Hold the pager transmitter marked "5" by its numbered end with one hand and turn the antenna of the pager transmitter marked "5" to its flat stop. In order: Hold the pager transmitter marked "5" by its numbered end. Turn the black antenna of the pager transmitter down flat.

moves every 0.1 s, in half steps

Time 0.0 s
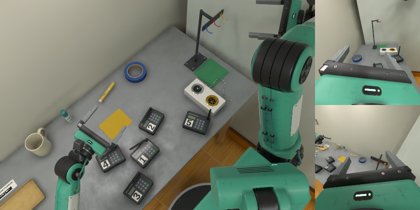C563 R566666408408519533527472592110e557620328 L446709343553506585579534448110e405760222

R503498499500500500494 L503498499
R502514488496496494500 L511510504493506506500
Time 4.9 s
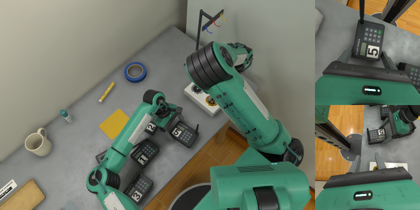C563 R543747372463576447418500557045e524642345 L506782355544584467441500419080e433748294

hold
hold
hold
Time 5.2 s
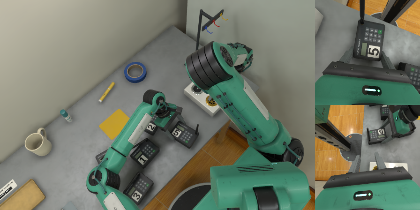C563 R543747372463576447418500557045e524642345 L506782355544584467441500419080e433748294

L512496507500496500500
L527494519500492500490
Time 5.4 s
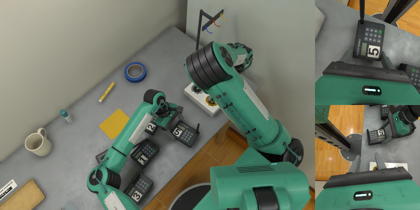C563 R543747372463576447418500557045e524642345 L508782356545584468442500418080e434748294

L537492527502490501500
L540494530502490501500
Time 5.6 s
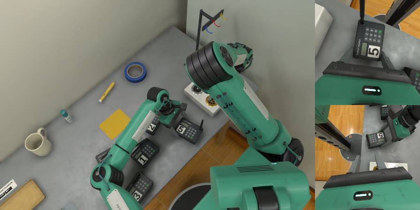C563 R543747372463576447418500557045e524642345 L512781360545584470446500416080e437748297

L538496529500490500500
L536498528501488498500
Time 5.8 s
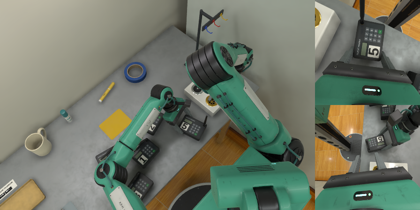C563 R543747372463576447418500557045e524642345 L517781363546584472449499414080e440747300

L531500524501490498500
L523502517500492500500
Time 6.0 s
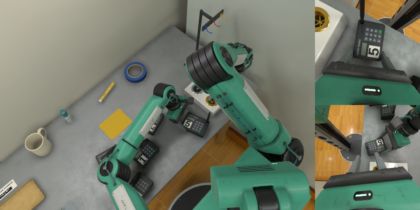C563 R543747372463576447418500557045e524642345 L520782366548584473452500412080e443747302

L514500507
hold
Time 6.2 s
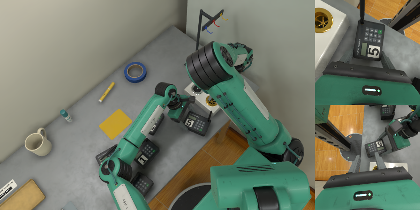C563 R543747372463576447418500557045e524642345 L521782367548584474453499412080e444747302

hold
hold
R497506490500502500500
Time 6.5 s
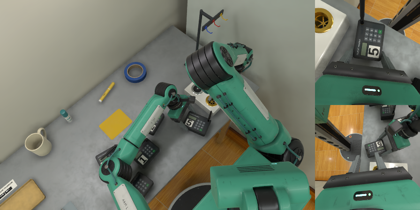C563 R543747372463576447418500557045e524642345 L521782367548584474453500412080e444747302

R494514481501504498494
R488522474501504498500
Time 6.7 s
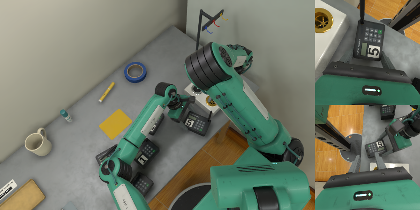C563 R542749370462577448419500558039e523643344 L521782367548584474453500412080e444747302

R483530472500506500497
R481534471e488514504
